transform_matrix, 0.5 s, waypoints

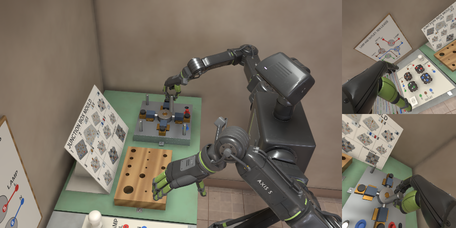R 433 -388 191, 0 0 -100, 96 -28 0, 13, tips 15 33 124, 25 61 125, 6 61 125, -10 42 56, -22 42 51. L 352 389 471, 0 0 -100, -100 0 0, 96, tips 15 12 123, 21 -106 124, 4 -106 125, -13 -107 122, -28 -104 102. Base. Camera 350 936 1173, 5 -77 -63, -100 -9 3
right matrix: 0.277 0.961 0.001 0.433 0.961 -0.277 -0.001 -0.388 -0.001 0.002 -1.000 0.191; gripper: 0.013; thumb: 0.015 0.033 0.124; index: 0.025 0.061 0.125; middle: 0.006 0.061 0.125; ring: -0.010 0.042 0.056; little: -0.022 0.042 0.051
left matrix: 0.001 -1.000 -0.002 0.352 -1.000 -0.001 -0.002 0.389 0.002 0.002 -1.000 0.471; gripper: 0.096; thumb: 0.015 0.012 0.123; index: 0.021 -0.106 0.124; middle: 0.004 -0.106 0.125; ring: -0.013 -0.107 0.122; little: -0.028 -0.104 0.102
base: 0.000 0.000 0.000

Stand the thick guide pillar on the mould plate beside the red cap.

right matrix: 0.322 0.947 0.005 0.363 0.947 -0.322 0.002 -0.496 0.003 0.005 -1.000 0.177; gripper: 0.000; thumb: 0.017 0.050 0.118; index: 0.023 0.052 0.122; middle: 0.006 0.052 0.121; ring: -0.011 0.042 0.056; little: -0.021 0.041 0.051
left matrix: 0.001 -1.000 -0.001 0.351 -1.000 -0.001 -0.002 0.388 0.002 0.001 -1.000 0.471
